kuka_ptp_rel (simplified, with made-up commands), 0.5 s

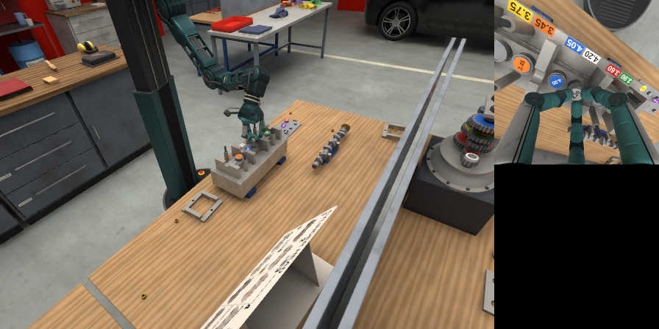R joints 27 39 72 -37 -102 -109, 507 -279 168, 2 5 -100, 32 95 5, 13, tips 0 -15 151, 14 8 151, -12 7 150. Torso joints 771. Base. Camera 791 -1145 799, -26 72 -65, 95 30 -6

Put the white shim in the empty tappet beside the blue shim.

PTP_REL {A1 0.23, A2 0.08, A3 -0.71, A4 1.02, A5 0.78, A6 -0.03}
GRIP(0.0)
SET_index({index_x 1.0, index_y 0.0, index_z 1.0})
SET_middle({middle_x -1.0, middle_y 1.0, middle_z 1.0})
